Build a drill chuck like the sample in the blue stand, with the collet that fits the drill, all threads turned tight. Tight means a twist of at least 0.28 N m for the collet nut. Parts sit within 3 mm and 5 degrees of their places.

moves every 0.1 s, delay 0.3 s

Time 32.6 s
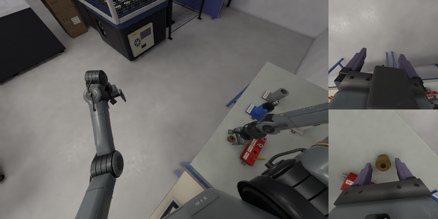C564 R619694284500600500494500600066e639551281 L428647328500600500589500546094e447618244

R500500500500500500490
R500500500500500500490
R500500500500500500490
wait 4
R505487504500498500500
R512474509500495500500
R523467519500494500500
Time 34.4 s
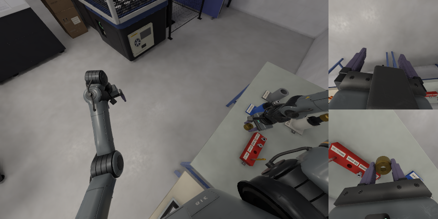C564 R639674300500600500483500599043e630530281 L428647328500600500589500546094e447618244

R538468529501495499500
R539468530500495499500
R539470531500496500500
R540474532500495500500
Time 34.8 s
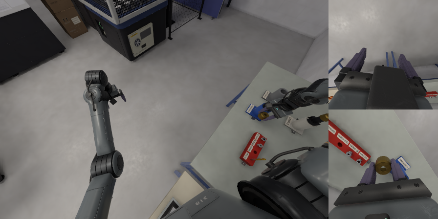C564 R658657315499600500476500597043e627525280 L428647328500600500589500546094e447618244

R539481530500494500500e502521515
R530496523500494500500e502526516
R519509515501494499500e503525512
R509511506501496499500e502516507
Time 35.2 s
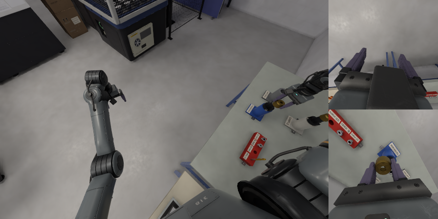C564 R675644328499600499468500595043e627528283 L428647328500600500589500546094e447618244

R502505502e500505503
Re500501502
R500500500
hold
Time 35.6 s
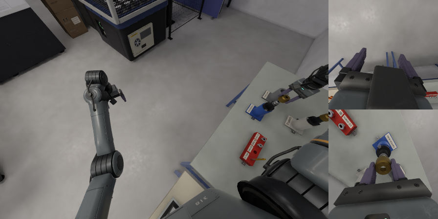C564 R684645335500600499461500592043e628538288 L428647328500600500589500546094e447618244

hold
R499506500
R499512500
R499516499
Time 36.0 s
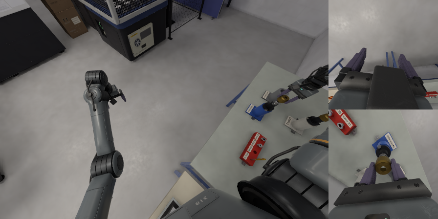C564 R684646336500600500461500592043e628538289 L428648328500600500589500546094e447618244

R500516500
R500514500
R500510500
R501505500
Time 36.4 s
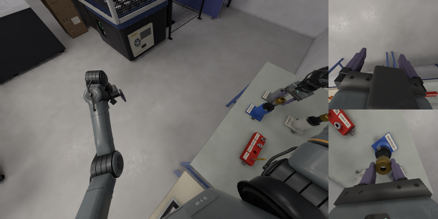C564 R684651336500600500461500592043e629541289 L428648328500600500589500546094e447618244

hold
hold
R500501500500523500500
R500501500500545500500
R500501500500552500500
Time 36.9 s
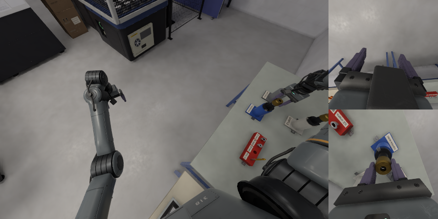C564 R684655335500600500461500592043e629544290 L428648328500600500589500546094e447618244

R500501500500553500500
R500501500500553500500
R500501500500553500500
R500501500500554500500
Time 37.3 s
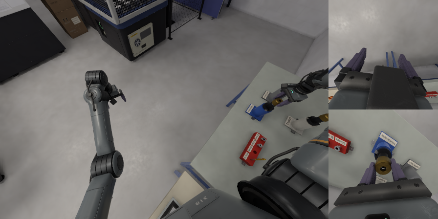C564 R684655336500600500513500599043e632544287 L428648328500600500589500546094e447618244

R500501500500554500500
R500501500500553500500
R500501500500552500500
R500501500500552500500
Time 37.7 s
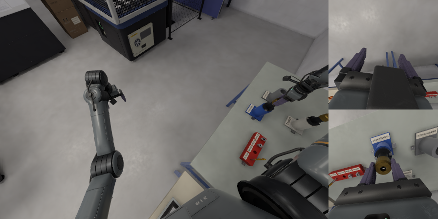C564 R684655336500600500581500558043e635546284 L428648328500600500589500546094e447618244

R500501500500553500500
R500501500500553500500
R500501500500552500500
R500501500500552500500e507520495
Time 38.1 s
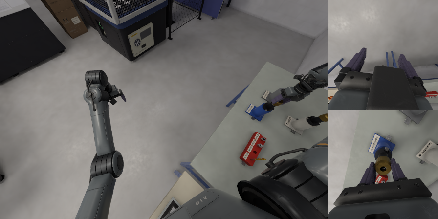C564 R684655336500600500598500481043e639550281 L428648328500600500589500546094e447618244

R500501500500553500500
R500501500500553500500
R500501500500552500500
R500501500500552500500
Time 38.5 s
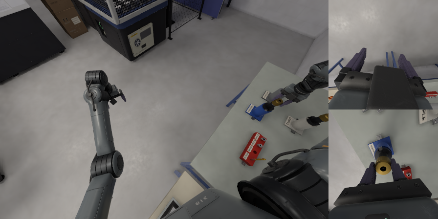C564 R684655335500600500554500416043e641557278 L428648328500600500589500546094e447618244

R500502500500552500500
R500502500500552500500e501510500
R500502500500552500500
R500502500500552500500e500505500
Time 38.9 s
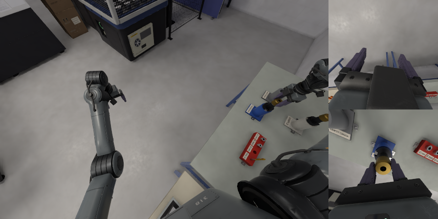C564 R684656335500600500476500403043e642564278 L428648328500600500589500546094e447619244

R500502500500553500500e501501500
R500502500500553500500e499501499
R500502500500552500500e500501500
R500502500500552500500e500501500
